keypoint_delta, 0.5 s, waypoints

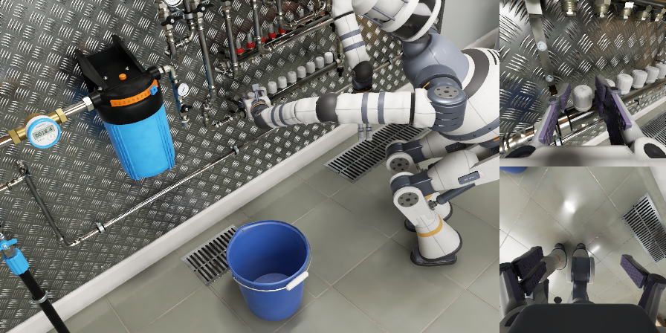R 286 1011 1371, 6 100 0, 11 0 99, 120. L -99 905 1498, -20 18 96, 98 0 20, 42. Camera 1498, -7 64 77, 99 12 0

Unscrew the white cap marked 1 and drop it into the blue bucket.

L505501501471499496509499500
